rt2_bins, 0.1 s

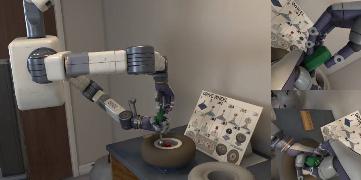R 544 -56 1107, -21 -27 -94, 56 75 -34, 27, tips 16 26 124, 21 69 126, 4 67 125, -12 62 122, -28 65 109. L 559 -113 1052, 23 -97 -3, -97 -23 5, 10, tips 8 -8 123, 19 -32 83, 6 -33 83, -9 -31 79, -18 -33 71. Base. Camera 86 -1429 1562, 24 94 -24, 96 -26 -6

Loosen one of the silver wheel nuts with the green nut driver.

0 127 128 128 128 128 170 224 128 131 126 127 126 127 128 127 127 128 128 128 128 128 128 128 128 128 128 128 128 228 128 128 128 128 128 128 128 128 128 128 128 128 128 128 128 128 128 128
